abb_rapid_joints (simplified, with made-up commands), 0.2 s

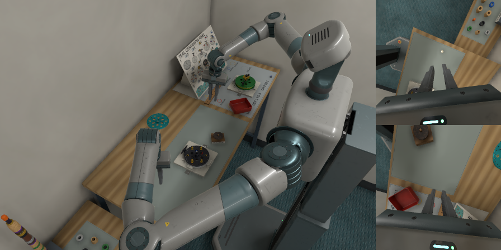R joints 90 56 -110 113 -98 72 -41, 531 -324 109, 0 0 -100, 99 16 0, 20. L joints 73 60 -77 125 82 -93 4, 485 309 181, 0 0 -100, 87 50 0, 27. Torso joints 835. Base. Camera 85 754 1139, 33 -59 -73, -87 -49 -1
T_ROB_R: MoveAbsJ [89.9,56.4,-109.7,113.5,-98.2,71.8,-41.1], v10, fine, tool0;
T_ROB_R: g_MoveTo 20.5;
T_ROB_L: MoveAbsJ [73.1,60.2,-77.1,124.9,82.1,-93.3,3.5], v10, fine, tool0;
T_ROB_L: g_MoveTo 27.2;
Set_torso [834.6];
Set_base [0.0,0.0,0.0];

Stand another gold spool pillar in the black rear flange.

T_ROB_R: MoveAbsJ [89.8,61.7,-110.2,103.2,-95.5,70.1,-44.2], v400, fine, tool0;
T_ROB_L: MoveAbsJ [73.4,60.2,-77.0,124.9,82.4,-93.5,3.6], v10, fine, tool0;
Set_torso [832.5];
